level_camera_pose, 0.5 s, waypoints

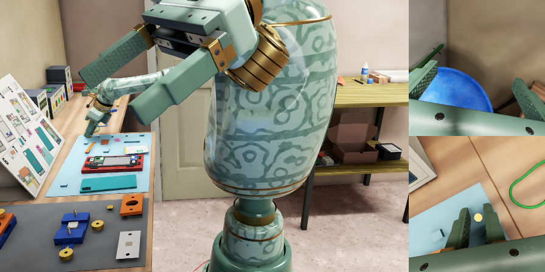R -443 513 1307, -49 87 7, 15 0 99, 21. L -76 80 313, -72 50 -49, -57 -2 82, 110. Base. Camera 531, 0 37 93, 100 -1 0
R389628577451587507515500599021 L481520328428550451443498582110 B500500500

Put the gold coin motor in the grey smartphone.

R389629577450587507515501599008
